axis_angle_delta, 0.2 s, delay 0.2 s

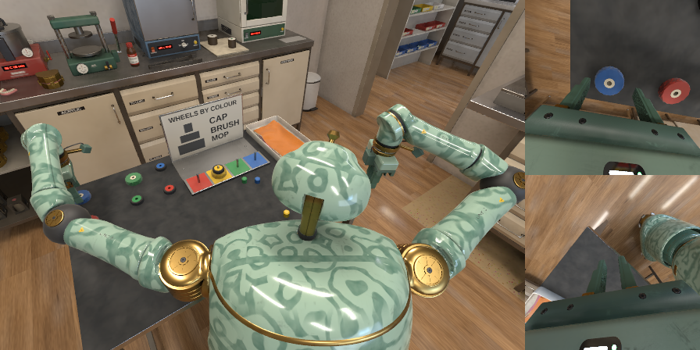R 442 -254 130, 0 0 -100, -100 0 0, 22. L 478 691 44, -1 0 -100, -85 -53 1, 76. Base. Camera -129 101 691, 73 -3 -68, -2 -100 2

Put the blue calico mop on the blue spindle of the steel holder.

right position: 0.0 0.0 0.0
left position: 0.2 0.3 -2.8; rotation: 0.95 -0.31 -0.02 0.6
base: 0.0 0.0 0.0
